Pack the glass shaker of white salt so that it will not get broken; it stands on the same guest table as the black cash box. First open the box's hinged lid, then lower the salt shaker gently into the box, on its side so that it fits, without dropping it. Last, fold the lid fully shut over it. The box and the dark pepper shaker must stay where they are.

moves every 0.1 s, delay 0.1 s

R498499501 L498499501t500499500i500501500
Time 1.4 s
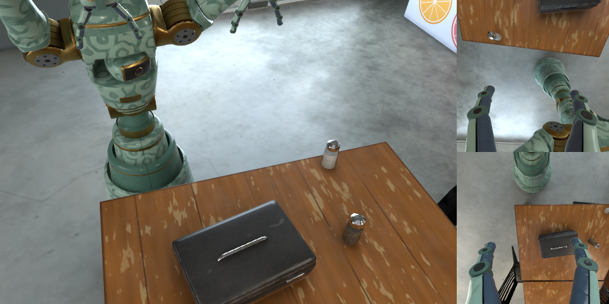C546 R449582398500600500595500531083t500451596i500549597e395560424 L514591427500600500405500469083t500550596i500451597e523578481

L498502498498497501500t500490500i500512500
L496506494495493502500t500488500e505507496
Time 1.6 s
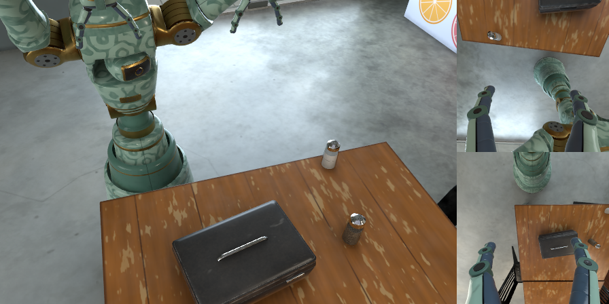C546 R449582398500600500595500531083t500451596i500549597e395560424 L514591427500600500405500469083t500549597i500452597e523578481

R499500501 L495509490493490503500t500489500i500511500e507511495
L495511487492487503500t500492500i500510500e508512495
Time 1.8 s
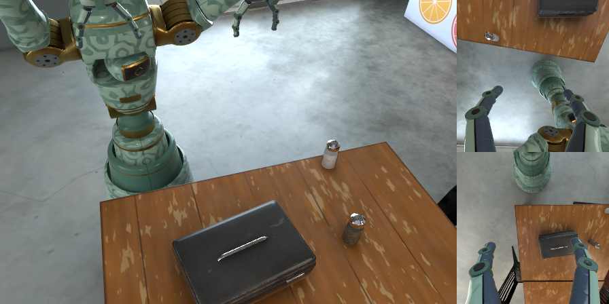C546 R449582398500600500595500531083t500451596i500549597e395560424 L513593425498600495407497463067t500539597i500461597e524579481

L494512486491486504500t500494500i500504500e507511497
L494513486490485504500t500495500i500504500e506511499
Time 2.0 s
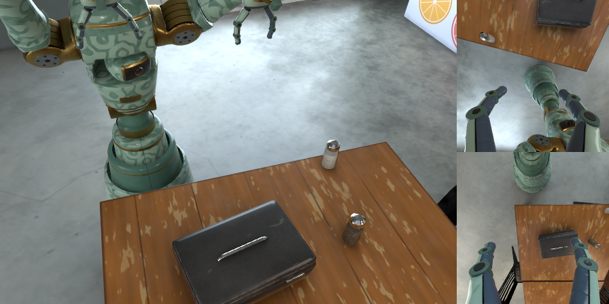C546 R449582398500600500595500531083t500450596i500549597e395560424 L512595421496599489412492454058t500535597i500466597e526582480

L494513486490485504500t500498500i500501500e506512498
L494513485490486504500t500495500i500517498e506511498
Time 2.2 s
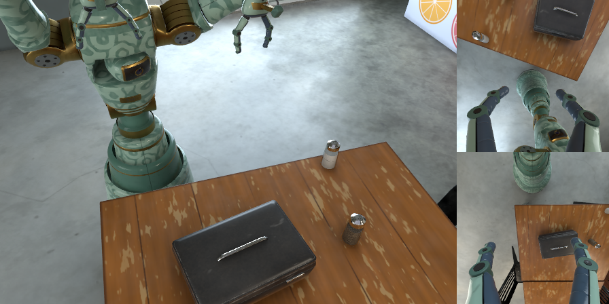C546 R449582398500600500595500531083t500450596i500549597e395560424 L511598418495598481418485445054t500532597i500468597e528584481

L494513485490486504500t500499500i500503500e506511498
L494513486490485504500i500503500e505511498
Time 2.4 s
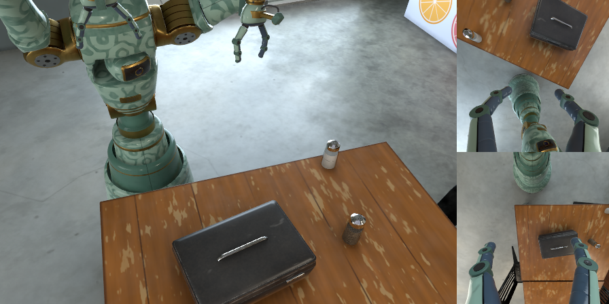C546 R449582398500600500595500531083t500450596i500549597e395560424 L510601414494596473424478438044t500530597i500475597e529587480

L494513486490485504500t500500499i500494500e504510498
L493512486490486503500
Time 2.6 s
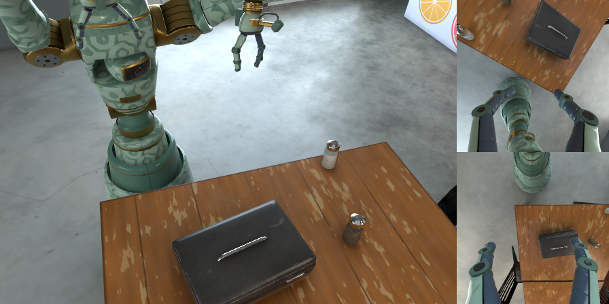C546 R449582398500600500595500531083t500450596i500549597e395560424 L509604411495594465433471432046t500530597i500474597e530589480

L493513486490486503500t500499500i500497500
L494513485491486504500
